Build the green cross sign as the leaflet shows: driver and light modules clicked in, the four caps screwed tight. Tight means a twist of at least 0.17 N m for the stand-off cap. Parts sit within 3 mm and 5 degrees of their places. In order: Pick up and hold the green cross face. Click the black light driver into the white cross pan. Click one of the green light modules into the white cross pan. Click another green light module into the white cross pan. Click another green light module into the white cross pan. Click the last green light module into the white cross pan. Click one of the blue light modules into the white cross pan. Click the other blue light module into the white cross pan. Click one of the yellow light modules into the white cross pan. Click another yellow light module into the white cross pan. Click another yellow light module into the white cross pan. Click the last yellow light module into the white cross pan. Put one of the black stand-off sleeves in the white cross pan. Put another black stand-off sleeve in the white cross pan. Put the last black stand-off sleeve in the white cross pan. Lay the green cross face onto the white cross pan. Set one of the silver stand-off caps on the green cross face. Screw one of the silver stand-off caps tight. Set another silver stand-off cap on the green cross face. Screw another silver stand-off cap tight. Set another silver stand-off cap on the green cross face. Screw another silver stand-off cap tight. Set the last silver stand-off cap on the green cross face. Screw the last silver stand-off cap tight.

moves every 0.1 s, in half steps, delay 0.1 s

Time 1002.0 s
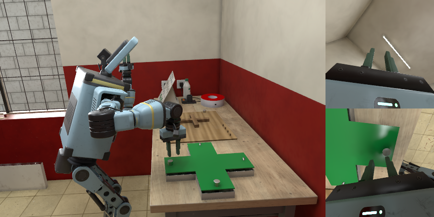C519 R509643497500600500412500453032e449585452 L428541701505400508446491416030e422662657

R537498598500434500503
R531500603500432500500
R522500605500432500503
R514502606500432500500
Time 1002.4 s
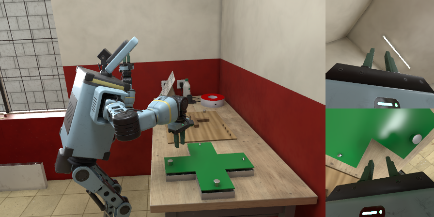C519 R516642519500600500445500417038e471592459 L428541701505400508446491416030e422662657

R508502607500434500500
R500500608500434500500
R492500608500434500500e584526572
R484500605500432500500e575520573
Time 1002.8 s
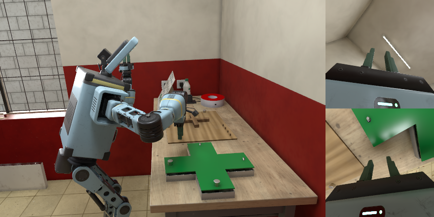C519 R517642542500600500492500400038e491599473 L428541701505400508446491416030e422662657

R478500604500432500500e571518581
R472500604500434500500
R470500604502434500500
R472502604500434502500
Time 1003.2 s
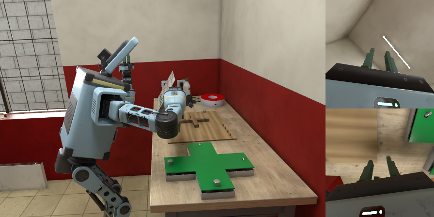C519 R511642565501600499542499409038e505603492 L428541701505400508446491416030e422662657

R476500604500434502500e547508603
R480500607502432500500e539486602
R486500605502432500500e531482601
R486500605500434500500
